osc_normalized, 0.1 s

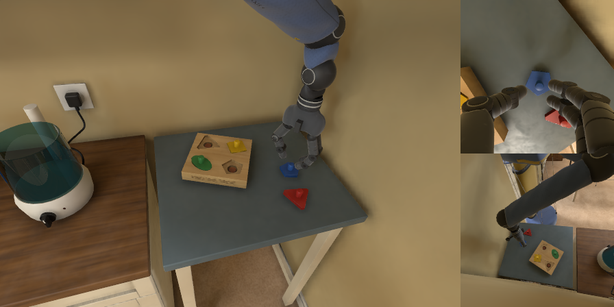R 246 -727 62, 1 -1 -100, -86 51 -1, 35, tips 0 -29 176, 15 28 178, -15 28 178. Base. Camera 431 -177 551, 1 -75 -67, -100 -5 5

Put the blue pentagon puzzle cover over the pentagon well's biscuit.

[-0.002, -0.003, -0.028, 0.000, 0.000, 0.000, 0.60, 0.000, 0.029, 0.000, 0.000, -0.025, 0.000, 0.000, -0.024, 0.000, 0.000, 0.000, 0.000]
